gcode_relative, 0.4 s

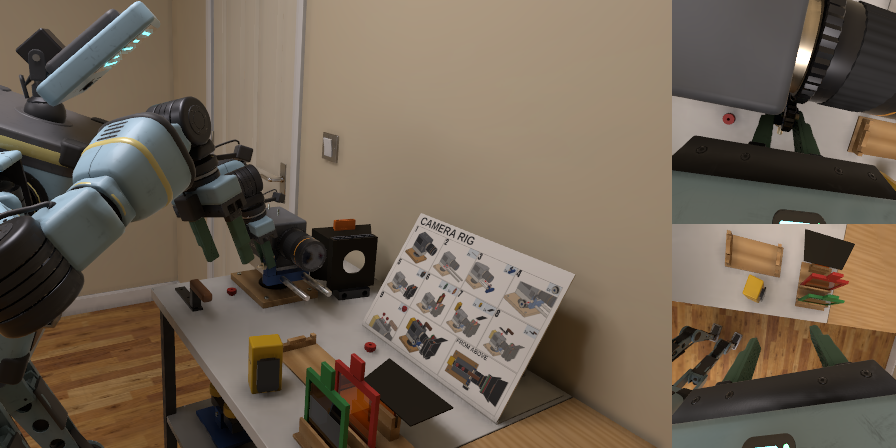R 387 -329 1170, 34 0 -94, 62 -76 22, 70. L 512 117 984, 30 8 -95, 31 -95 2, 25. Base. Camera 332 -1152 1474, 25 92 -29, 97 -24 6

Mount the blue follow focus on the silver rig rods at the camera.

T2 G91 G1 X0.5 Y-0.2 Z-0.8 A-0.2 B0.1 C0.1 S35.7
